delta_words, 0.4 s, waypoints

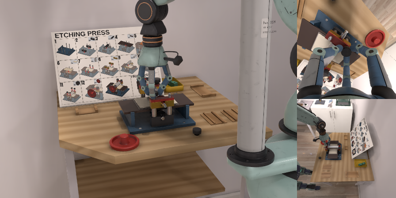R 9 355 964, 1 100 0, -92 1 -39, 22, tips 0 -19 145, 16 10 146, -16 10 146. Base. Camera 482, -1 36 93, 100 2 0

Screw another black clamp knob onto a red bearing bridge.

R right 1 down 1 cw 56 close 14t500507497i489493495m511491494 B500500500
